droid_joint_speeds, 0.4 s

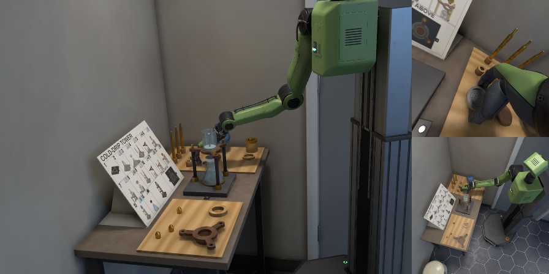R joints 5 22 71 -46 39, 491 -388 20, 0 0 -100, 82 -57 0, 72, tips 15 3 124, 23 90 126, 6 90 125, -10 40 66. Torso joints 800. Base. Camera 719 1469 780, -12 -94 -32, -99 15 -8

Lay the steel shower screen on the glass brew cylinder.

[0.01, -0.01, -0.03, 0.02, -0.01, 0.35, 0.000, 0.015, 0.000, 0.000, -0.009, 0.000, 0.000, -0.012, 0.000, 0.000, 0.000, 0.000, 0.000, 0.000, 0.000, 0.000]
